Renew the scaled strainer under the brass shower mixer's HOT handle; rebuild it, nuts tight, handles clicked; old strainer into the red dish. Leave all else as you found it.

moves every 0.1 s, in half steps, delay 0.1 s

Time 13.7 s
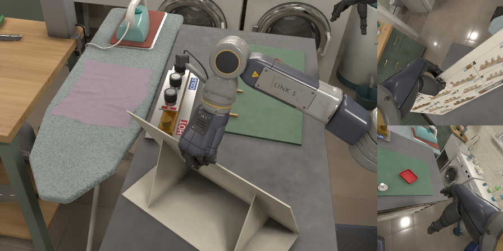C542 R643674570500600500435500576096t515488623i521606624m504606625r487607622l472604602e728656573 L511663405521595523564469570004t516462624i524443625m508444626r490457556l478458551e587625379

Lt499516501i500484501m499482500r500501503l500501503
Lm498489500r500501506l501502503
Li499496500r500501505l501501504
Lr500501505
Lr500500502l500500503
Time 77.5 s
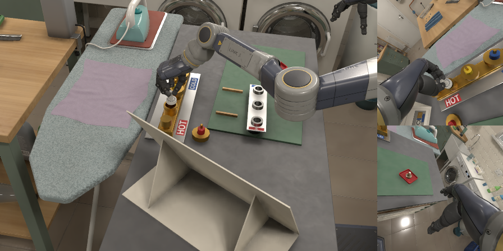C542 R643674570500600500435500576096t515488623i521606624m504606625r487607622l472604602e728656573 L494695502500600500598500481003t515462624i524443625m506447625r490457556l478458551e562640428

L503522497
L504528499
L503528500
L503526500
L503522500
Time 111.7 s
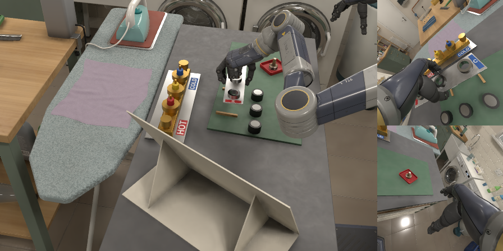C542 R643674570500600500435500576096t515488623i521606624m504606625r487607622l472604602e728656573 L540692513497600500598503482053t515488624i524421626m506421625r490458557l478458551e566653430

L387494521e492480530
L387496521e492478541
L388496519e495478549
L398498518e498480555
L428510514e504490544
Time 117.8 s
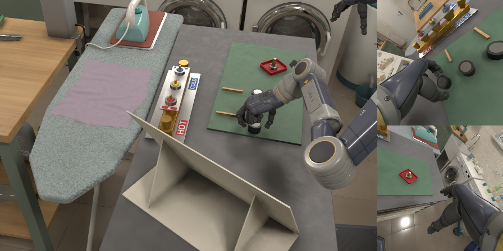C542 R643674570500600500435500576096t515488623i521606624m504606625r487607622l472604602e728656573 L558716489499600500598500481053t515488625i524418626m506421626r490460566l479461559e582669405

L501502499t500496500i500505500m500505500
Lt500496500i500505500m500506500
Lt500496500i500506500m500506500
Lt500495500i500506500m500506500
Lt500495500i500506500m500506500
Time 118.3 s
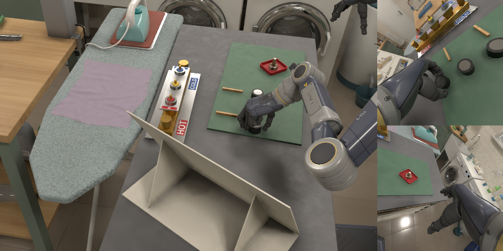C542 R643674570500600500435500576096t515488623i521606624m504606625r487607622l472604602e728656573 L559717489499600500598501481039t515482625i524426626m506430626r490460566l479461559e582670405

Lt500500499i500507500m500501500
Li500507499m500500499
Lt500490499i499504499m500506498
Lt502474495i499508498m500512496r500500498l500499498
Lt503473494i498509497r500500497l501500497
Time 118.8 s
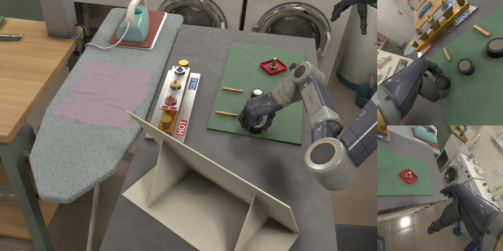C542 R643674570500600500435500576096t515488623i521606624m504606625r487607622l472604602e728656573 L559717489499600500598500481034t515482624i524433626m506433625r490460566l479461559e582670405

L501494499t503472492i498512496m499513495r500500497l501499497
L494476500t503472492i498513496m499514495r500500497l501499498e489486503
L480454503t502471491i498514496m499515494r500500497l500500498e479476507
L448446509r500500497l500500498e471470514
L416446517t502470491i498515496r500500497l500500498e466464519
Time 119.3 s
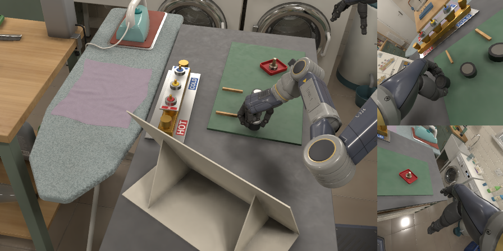C542 R643674570500600500435500576096t515488623i521606624m504606625r487607622l472604602e728656573 L556712490499600500598501481031t516479624i524432625m506434625r490460561l479460555e580667406

L395446521t502470490r500499497l500499498e464458526
L388448522t502469490i499516495m500515494l500499498e463454531
L387448521t502467489i498517495m500516493r500499498l500499498
L387448521t502464487i498519494m500518492
L387448521t503462486m500519492r500499499l500499499
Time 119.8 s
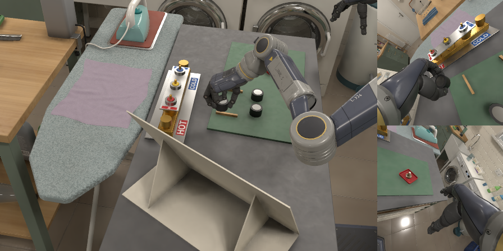C542 R643674570500600500435500576096t515488623i521606624m504606625r487607622l472604602e728656573 L528698495500600500598500481030t516478624i524432626m505434625r490459557l478459552e570656413

L388450519e471454553
L394452520r500498499e474452556
L408458517501500501500e479458556
L438480510
L467500504
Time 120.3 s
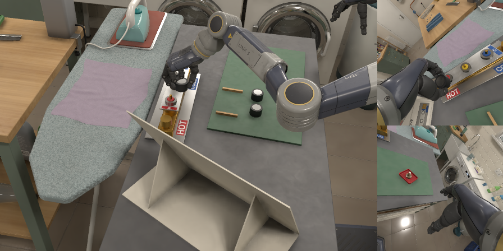C542 R643674570500600500435500576096t515488623i521606624m504606625r487607622l472604602e728656573 L499686501501600500598499481030t515478624i524432626m506434625r490457556l478458551e563644427

L489506500
hold
hold
hold
L499514499
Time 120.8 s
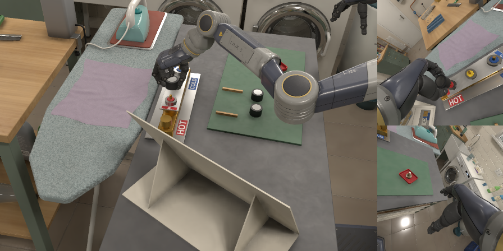C542 R643674570500600500435500576096t515488623i521606624m504606625r487607622l472604602e728656573 L494686502500600500598500481030t515478624i524432626m506434625r490457556l478458551e563643430

L499530499
L500532497
L501526499
L501522499
L503520500
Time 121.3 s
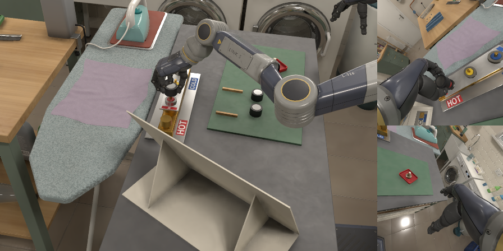C542 R643674570500600500435500576096t515488623i521606624m504606625r487607622l472604602e728656573 L493692502500600500598500481030t515478624i524432626m506434625r490457556l478458551e563646430

L503518497
L501516499
L501516499
L504516499
L504524499
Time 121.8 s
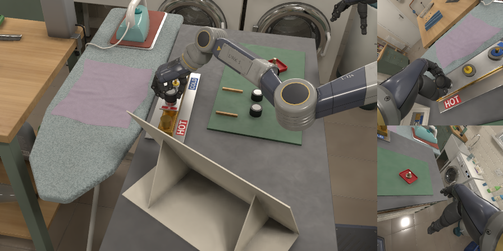C542 R643674570500600500435500576096t515488623i521606624m504606625r487607622l472604602e728656573 L493697502500600500598501481030t515478624i524433626m506434625r490457556l478458551e564649430

L503528500499500499500
L503520500
L501508499
L501500499e499492499
L503492497
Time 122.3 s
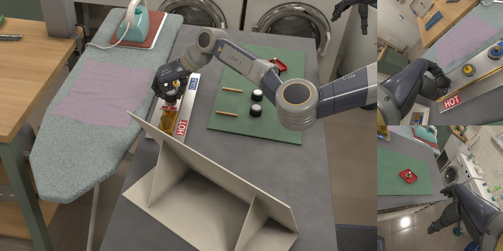C542 R643674570500600500435500576096t515488623i521606624m504606625r487607622l472604602e728656573 L493697502499600500598501481030t515478624i524433625m506434625r490457556l478458551e564649431

L504490499
hold
hold
Lt501480495i498510497m500510496
Lt500501500i500501500m500501500
Lt500501500i500499500m500499500
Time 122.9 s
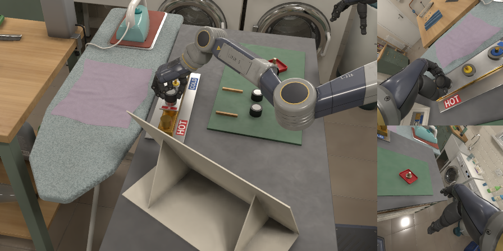C542 R643674570500600500435500576096t515488623i521606624m504606625r487607622l472604602e728656573 L493697502500600500598500481030t515478624i524432626m506434626r490457556l478458551e564648430

Lt500502500i500498500m500498500
Lt500503499i500497499m500497499
Lt500506499i500493499m500492499r500501502l500501501
Lt500512500i499484500m500482499r500503503l501502505
L501496499t500511500i499485500m500482499r500501505l500501503
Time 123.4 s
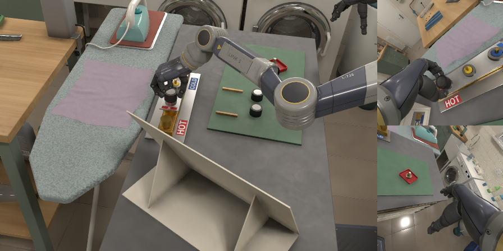C542 R643674570500600500435500576096t515488623i521606624m504606625r487607622l472604602e728656573 L494696502500600500598500481041t515484624i524427625m506428625r490457556l478458551e564648430

L501478499m500490500r500501503l501502503
L504456499r500500502l501502503
L510442499r500500502
L524444499r500500502
L554474504i500501500r500500502l500500502e500492480
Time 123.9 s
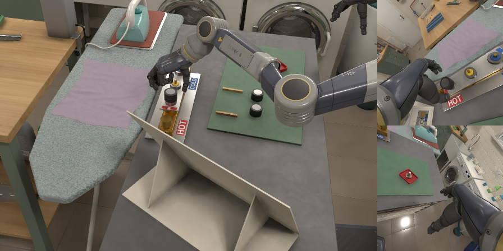C542 R643674570500600500435500576096t515488623i521606624m504606625r487607622l472604602e728656573 L494688502500600500598500481068t515494624i524412625m506412625r490459562l479462557e563645430

L583510508t500499500r499500502e506512475
L605534510r499500502e510530476
L616542510r500500502l500499501e514540480
L621546510e514540486
L620546512e514536495
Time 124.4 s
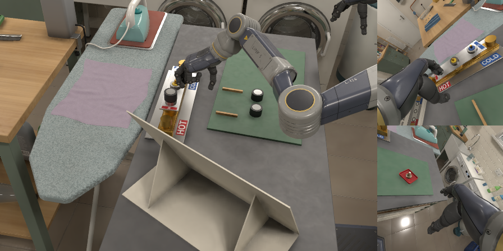C542 R643674570500600500435500576096t515488623i521606624m504606625r487607622l472604602e728656573 L516691504499600500598501481067t515494624i524413625m506412625r490459565l479461559e565649423

L620546512e514538503
L620546512e514538512
L619546510e512538519
L612542509e512536524
L589532508
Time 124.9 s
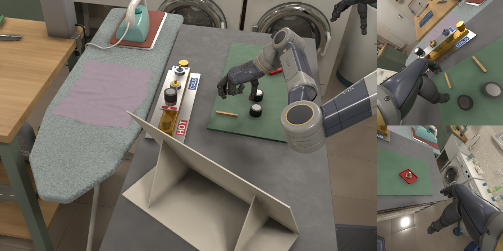C542 R643674570500600500435500576096t515488623i521606624m504606625r487607622l472604602e728656573 L549703507499600500598501481067t515494624i524413625m506412625r490459566l479461560e569659423

L559520507
L530510502
hold
L501500499
hold
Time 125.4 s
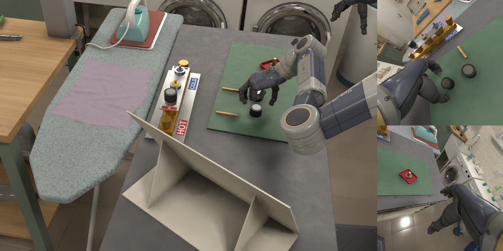C542 R643674570500600500435500576096t515488623i521606624m504606625r487607622l472604602e728656573 L563708509500600500598500481067t515494624i524413625m506412625r490459566l479461560e571665427

L501500499t500494500i500505500m501504500
L501510499i500506500m501505500
L501520499t500494500i500505500m500505500
L501526499t500495500i500505500m500505500
L499528499t500496500i500505500m500505500
L499526499t500496500i500505500m500505500e504504499
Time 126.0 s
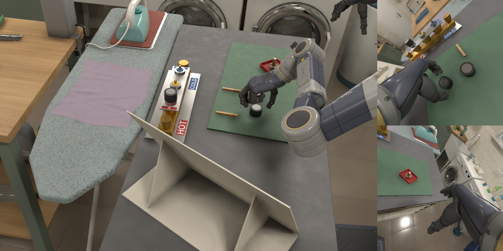C542 R643674570500600500435500576096t515488623i521606624m504606625r487607622l472604602e728656573 L563712509500600500598500481053t515487624i523420625m506418625r490459566l479461560e572666427

L501522499t500496500i500505500m500505500e501502499
L501512499i500505500m500505500
Lt500497500i500504500m500505500
Lt500497500i500504500m500505500
Lt500496500i500504500m500505500
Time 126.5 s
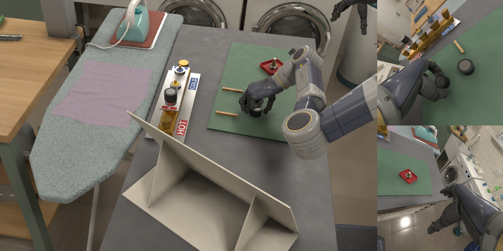C542 R643674570500600500435500576096t515488623i521606624m504606625r487607622l472604602e728656573 L562717509500600500598500481040t515481624i523428625m506426625r490459566l479461560e573667426

Li500505500m500505500
L501500499t500501500i500499500m500503500
Lt501487498i499506499m500506498r500500499l500500499
Lt502472492i499512496m499512495r500500497l500500497
Lt504462486i498518494m499517492l501500497
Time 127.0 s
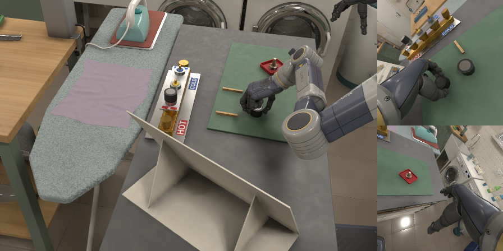C542 R643674570500600500435500576096t515488623i521606624m504606625r487607622l472604602e728656573 L562717509500600500598500481034t515480624i523430625m506431626r490459565l479461559e573667426

L499494499t503464487r500500497
L494474500t503464487i498518495m500518493r500500497l501499498
L483454503t502471491i498515496m500515495l501500498
L449446508t502474492i498512497m500513496r500500497l500500498
L413446514l500500498e476458510
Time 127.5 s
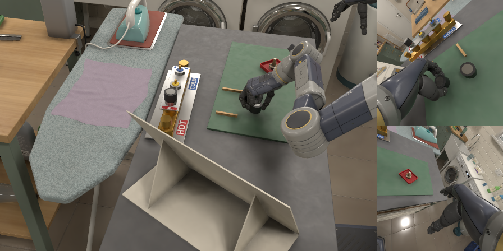C542 R643674570500600500435500576096t515488623i521606624m504606625r487607622l472604602e728656573 L560712510500600500598500481031t515478624i524432625m507432625r490459561l479460555e572666427

L394448520t503473492m499513495r500499497l500500498e474452514
L388448522t504472491i498513496m499514494l500499498e477454519
L387448521e480456525
L387448521t504468489i498515495m499516494r499499499l500499499e481456532
L387448521t504465487i498517495m499517493r499499499l500499499e484454538
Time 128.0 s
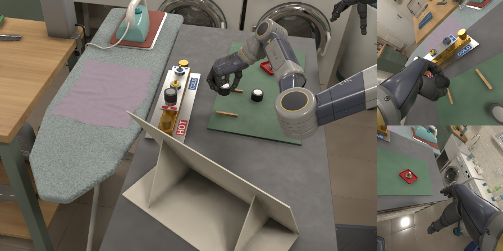C542 R643674570500600500435500576096t515488623i521606624m504606625r487607622l472604602e728656573 L532698515500600499598499481031t515478624i524432625m506432625r491459557l479459552e566654431

L389448521t504463486i498518495m500518493
L395450518r500499499
L409460516
L438480510
L467500504
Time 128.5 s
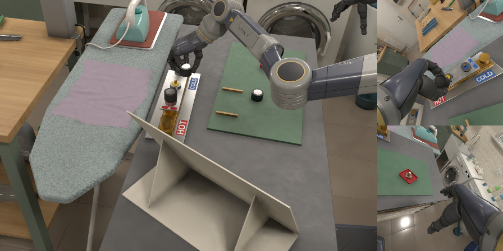C542 R643674570500600500435500576096t515488623i521606624m504606625r487607622l472604602e728656573 L503686520501600500598499481030t515477624i524432625m507432625r490457556l478458551e563642444

L487506498
Lt503470490i497514495m498515494
Lt503474492i498512496m498513495
hold
L503500500
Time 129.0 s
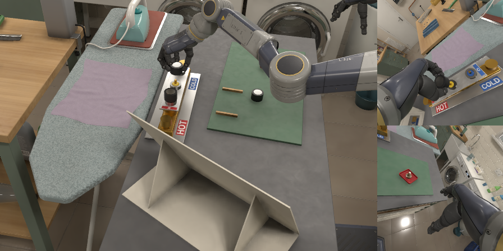C542 R643674570500600500435500576096t515488623i521606624m504606625r487607622l472604602e728656573 L498686521500600500598500481031t515477624i524432625m506432625r490457556l478458551e563642446

L501514501
L500528503
L499530501
L500526500
L501522499
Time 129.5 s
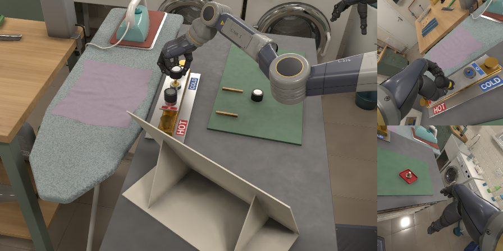C542 R643674570500600500435500576096t515488623i521606624m504606625r487607622l472604602e728656573 L497691522500600500598500481031t516477624i524432625m505432625r490457556l478458551e563644448

L504520499
L504518499
L501518499e501502507
L501518499
L501516499
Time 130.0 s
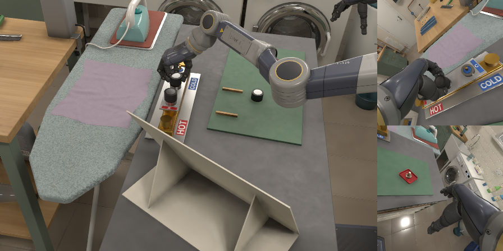C542 R643674570500600500435500576096t515488623i521606624m504606625r487607622l472604602e728656573 L497697522500600500598500481031t516477624i524432625m505432625r490457556l478458551e564646448

L501522499t502470490i498514496m500514495
L501526499t502467488i498516495m500516494
L501518499t503463486i497518494m500517493
L501508499i498517495
L501498499t504464487m500518493
